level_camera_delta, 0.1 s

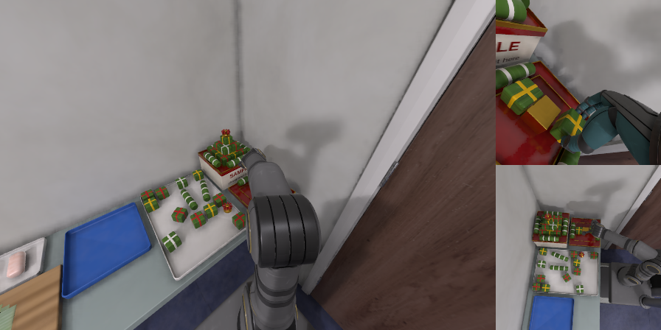R 93 486 505, 1 100 0, 77 0 64, 37, tips 13 14 104, 18 63 105, 3 64 105. Base. Camera 560, 0 59 80, 100 0 0

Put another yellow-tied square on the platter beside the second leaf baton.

R498524502500500500485t501517497i500490498m500494499 B500500500
